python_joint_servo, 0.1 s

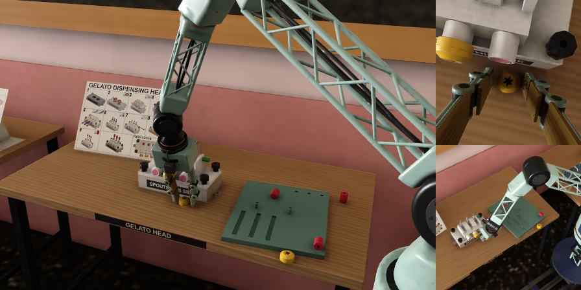R joints 23 53 104 -51 23 111, 749 -418 32, 2 -34 -94, -100 -6 0, 53. Torso joints 229. Base. Camera 206 712 765, 32 -86 -40, -93 -36 2
arm.servo_j([0.404, 0.922, 1.807, -0.893, 0.397, 1.935])
arm.gripper.move(0.053)
torso.move(0.229)
base.move(0.000, 0.000, 0.000)

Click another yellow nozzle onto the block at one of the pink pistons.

arm.servo_j([0.404, 0.923, 1.810, -0.912, 0.391, 1.954])
